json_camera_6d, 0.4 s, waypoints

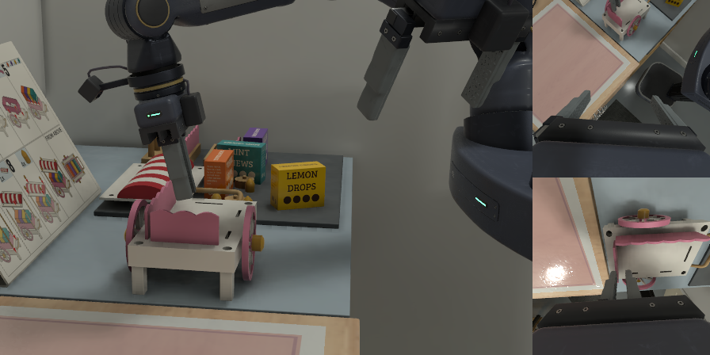R -103 12 1058, 21 94 25, 9 -27 96, 15. L 138 -70 726, -26 74 62, 85 -13 52, 110. Base. Camera 444, 2 -96 -28
{"right": {"position": [-0.103, 0.012, 1.058], "rotation": [-0.973, 0.183, 0.140, 0.087, -0.272, 0.958], "gripper": 0.015}, "left": {"position": [0.138, -0.070, 0.726], "rotation": [-0.461, -0.663, 0.589, 0.847, -0.131, 0.515], "gripper": 0.110}, "base": [0.000, 0.000, 0.000]}

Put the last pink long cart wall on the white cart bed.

{"right": {"position": [-0.113, -0.043, 1.189], "rotation": [-0.951, 0.230, -0.206, -0.262, -0.248, 0.933], "gripper": 0.020}, "left": {"position": [0.138, -0.071, 0.727], "rotation": [-0.461, -0.662, 0.590, 0.847, -0.131, 0.515], "gripper": 0.110}, "base": [0.000, 0.000, 0.000]}
